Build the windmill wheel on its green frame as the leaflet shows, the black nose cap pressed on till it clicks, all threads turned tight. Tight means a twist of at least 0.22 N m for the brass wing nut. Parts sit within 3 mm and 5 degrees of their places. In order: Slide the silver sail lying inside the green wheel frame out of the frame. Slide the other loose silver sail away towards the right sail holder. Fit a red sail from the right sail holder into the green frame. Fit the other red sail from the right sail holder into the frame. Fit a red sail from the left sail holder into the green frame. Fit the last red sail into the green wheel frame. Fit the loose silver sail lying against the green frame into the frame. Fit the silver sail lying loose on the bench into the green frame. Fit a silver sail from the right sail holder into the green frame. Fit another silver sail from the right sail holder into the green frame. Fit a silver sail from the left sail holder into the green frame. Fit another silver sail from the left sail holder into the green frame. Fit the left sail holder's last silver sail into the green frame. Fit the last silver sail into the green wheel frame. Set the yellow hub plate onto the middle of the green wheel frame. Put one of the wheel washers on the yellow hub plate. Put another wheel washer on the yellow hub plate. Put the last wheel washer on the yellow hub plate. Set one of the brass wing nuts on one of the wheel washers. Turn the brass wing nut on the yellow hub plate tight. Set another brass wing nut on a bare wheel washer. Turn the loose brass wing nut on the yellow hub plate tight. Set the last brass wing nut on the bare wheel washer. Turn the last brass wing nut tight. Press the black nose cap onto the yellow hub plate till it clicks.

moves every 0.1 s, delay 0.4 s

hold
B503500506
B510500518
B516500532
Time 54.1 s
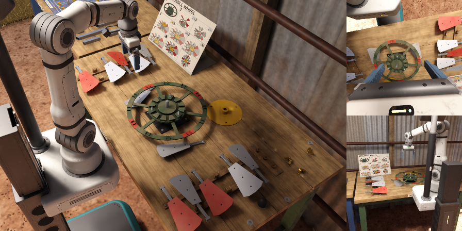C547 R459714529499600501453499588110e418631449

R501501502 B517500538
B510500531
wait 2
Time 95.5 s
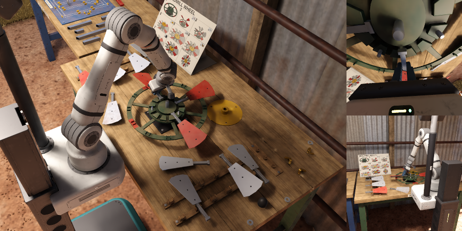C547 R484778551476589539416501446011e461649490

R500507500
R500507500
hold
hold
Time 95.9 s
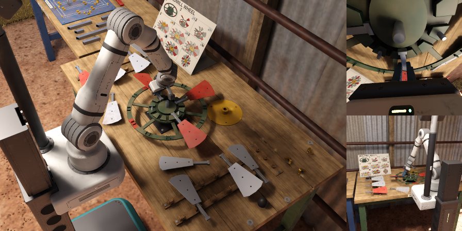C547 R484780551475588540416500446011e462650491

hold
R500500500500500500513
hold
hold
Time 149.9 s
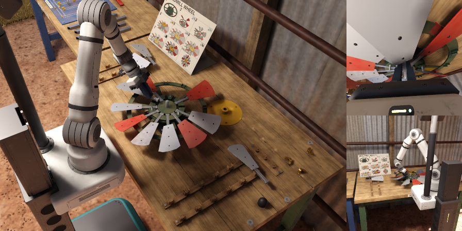C547 R477776540551582473546500589011e434650506

hold
R499500500501500501500
R500500500
R500502500
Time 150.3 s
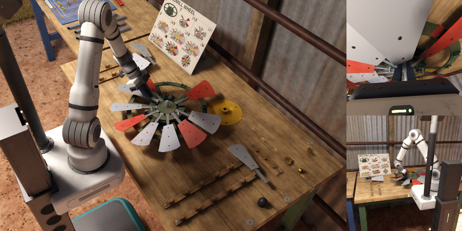C547 R478778540551582473546500589011e435651507

R500504500
R499505500
R499505499
R499506499
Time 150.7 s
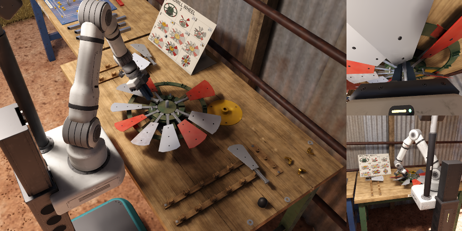C547 R477778540550582474546500589011e435651507

R500507500
R500506500
R500503500
hold
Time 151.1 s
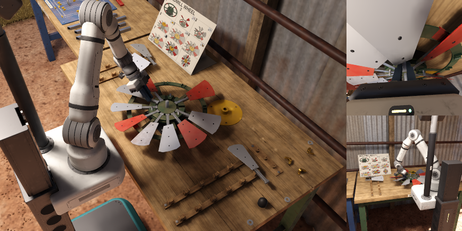C547 R477780540551582474546500589011e435652508

hold
R500501500500500500513
hold
hold
hold
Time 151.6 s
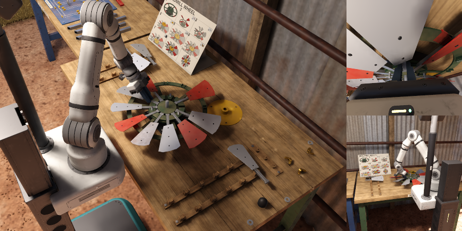C547 R477782540551582474546500589011e436653510

hold
hold
hold
hold
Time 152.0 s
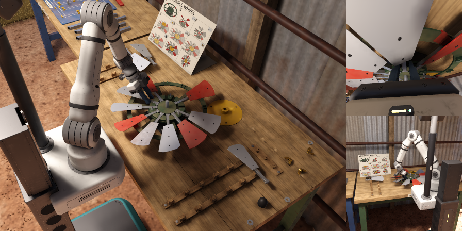C547 R477782540551582474546500589024e435653510

R500495500
R499489501
R497482506502501502500
R494479514503502505500
R490479529505504509500
R484484543507507513500
R479490557510509517500
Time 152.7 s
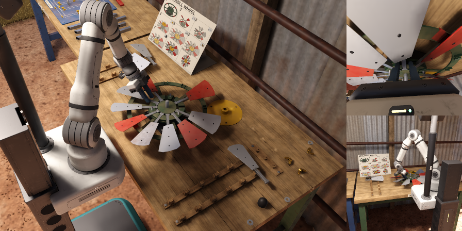C547 R477780540550582474546500589024e435652509

R476496565512510520500
R475499570514510520500
R474501572515510520500
R473501573516510520500
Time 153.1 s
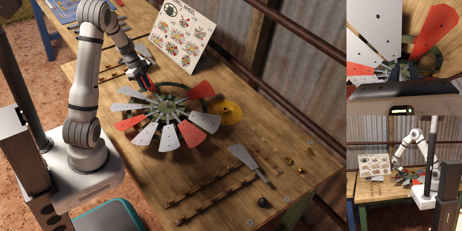C547 R472772553537590478553499585024e434650505

R474500573516510520500
R474500573517511519500
R474501573518511518500
R474501574519511517500
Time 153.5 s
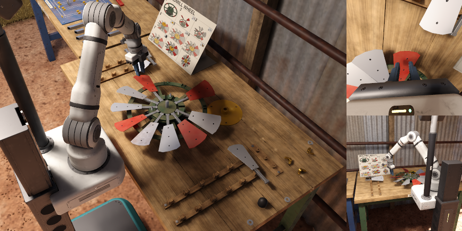C547 R462771581509599493564499577024e437655512

R476502573519510516500
R477505569518510515500
R480509562517509513500
R484514549514507510500
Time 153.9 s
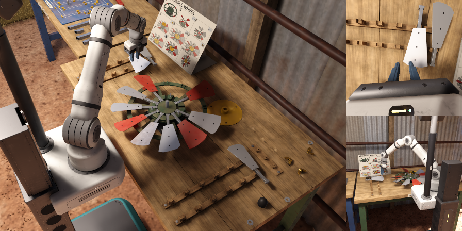C547 R453771610485597517574500567024e440665522

R490517534510505507500
R495517518506503504500
R498514507503502502500
R499508501
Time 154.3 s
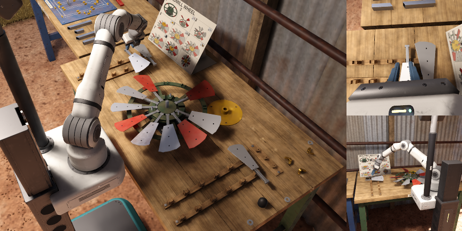C547 R445773637471586542582500557024e441678531

hold
hold
R500503500
R500507500
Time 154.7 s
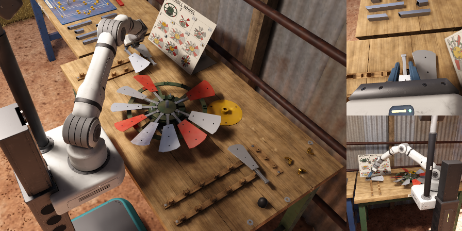C547 R443779643469581549584500554024e441686536

R500513500
R500517500500500499500
R499519500
R499517500
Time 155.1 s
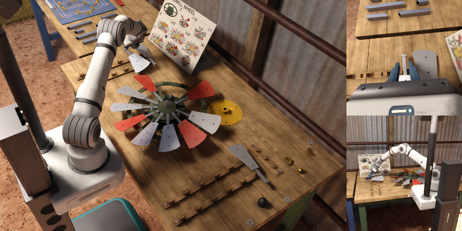C547 R443780643469581549584500554024e441686536

R500513499
R500508499
R500503500
hold
